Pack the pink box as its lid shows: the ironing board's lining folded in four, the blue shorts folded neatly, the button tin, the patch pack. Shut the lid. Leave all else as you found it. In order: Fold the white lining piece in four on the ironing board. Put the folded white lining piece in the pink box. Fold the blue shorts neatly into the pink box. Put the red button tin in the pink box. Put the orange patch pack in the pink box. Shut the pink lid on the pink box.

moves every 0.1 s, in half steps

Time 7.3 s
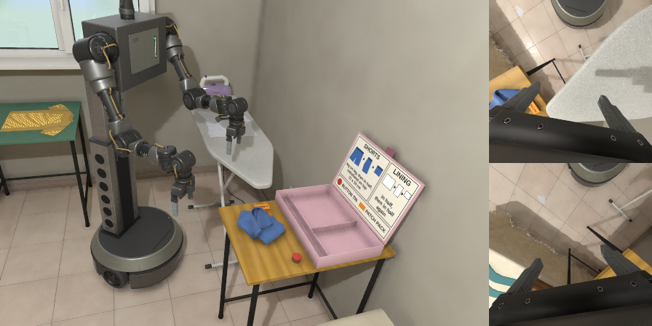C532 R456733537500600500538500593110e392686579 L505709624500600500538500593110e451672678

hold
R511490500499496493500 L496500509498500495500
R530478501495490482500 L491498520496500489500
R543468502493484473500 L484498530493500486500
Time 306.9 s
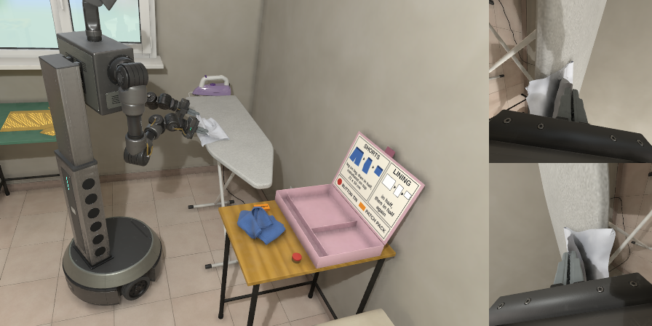C532 R467726693581541542464591481002e393718608 L450726747589541522539409510002e324701747

hold
L503500499501500503500
L500500500
L498500499500500500500
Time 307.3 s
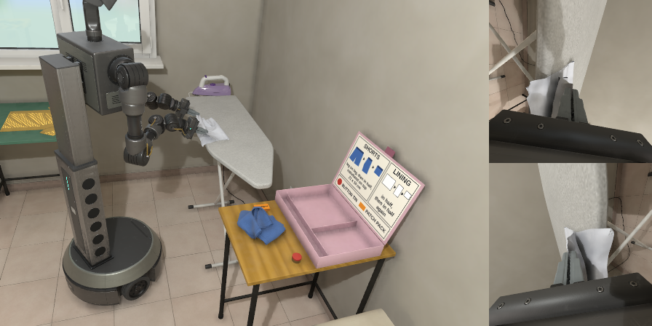C532 R467726693581541542464591481002e392718608 L450726747588541522540409509002e324700747

hold
hold
hold
hold
R492510494502500495500 L492510499502500495500
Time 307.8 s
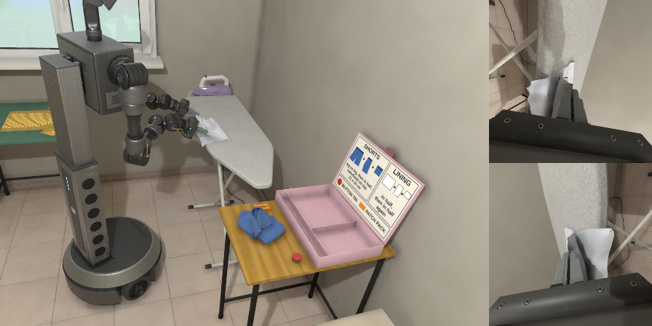C532 R467726693581541542464591481002e393718608 L450726747589541522540409510002e324701747

R482522485507500490500 L484520497503500488500
R480526482508500488500 L477524496504500486500
R479524484506500487500 L477524496504498486500
R486522487506504487500 L482522501504496486500
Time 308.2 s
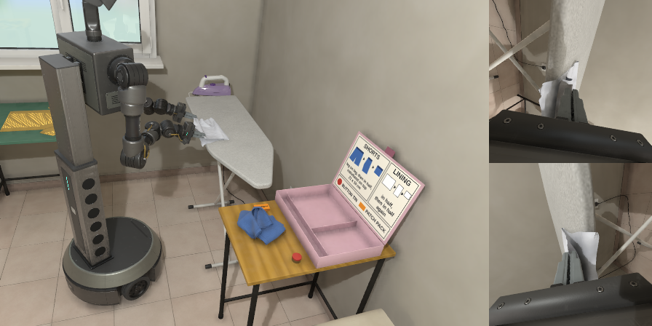C532 R463731690584533544471595485002e390718601 L446731746592533522532406508002e319704744

R492520490506508487500 L488518501504494486500
R493516490505510489500 L492514503503492488500
R492516488505510489500 L490514502503492488500
R491516485505510489500 L490514502504492486500
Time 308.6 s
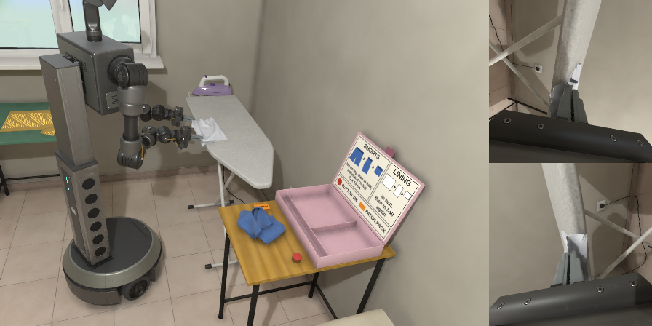C532 R461735689588524541479597490002e387717601 L444734746594524526523403507002e317707739

R493514486505508489500 L489512504505492489500
R498508490503506493500 L493506506503494493500
hold
hold
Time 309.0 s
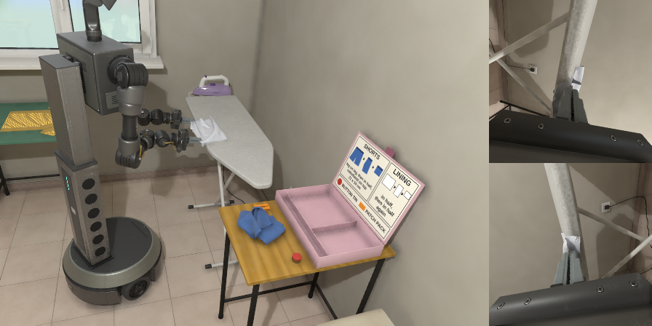C532 R459737688590518539484598493002e385717601 L442736745594518529517402505002e317708735

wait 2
R502500495
R502502496 L500500504
R503504499498502499515 L502502501500496500514
R503502499500502500510 L500502500500498500510
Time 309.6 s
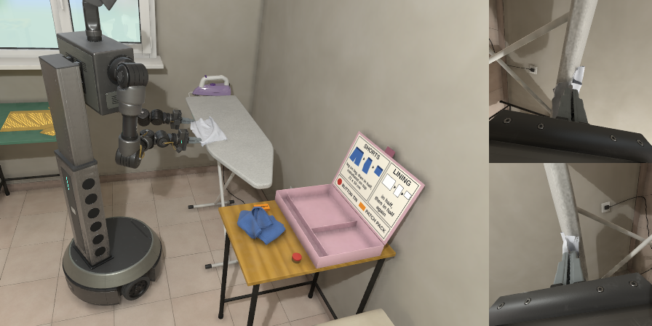C532 R459737688590518539484598493002e385717602 L442737745594518529517402506002e317709735

L499500502500498500500
R498500499500502500500
hold
hold
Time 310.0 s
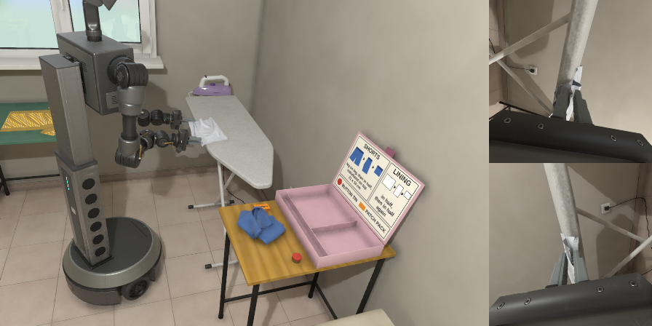C532 R459737688591518538484598493012e385717602 L442737745594518530517402506012e317709734

R502498501500500500512 L500500500500500500512
hold
R500500500
R498500499
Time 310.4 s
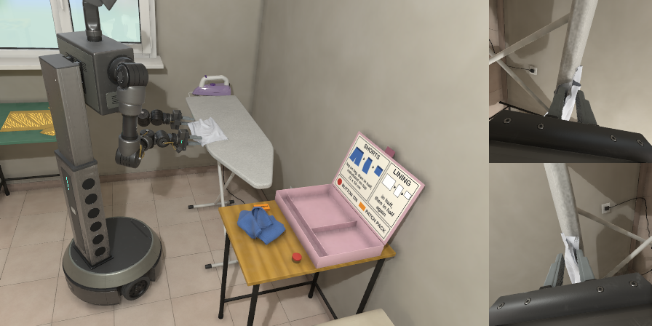C532 R460737688591518538484598493024e385717602 L442737745594518530517402506024e317709734

R496500498500500500505 L498500499500500500505
R489500495 L489498495
R480498491500500500505 L477498492500500500505e479500508
R475496488 L471498491
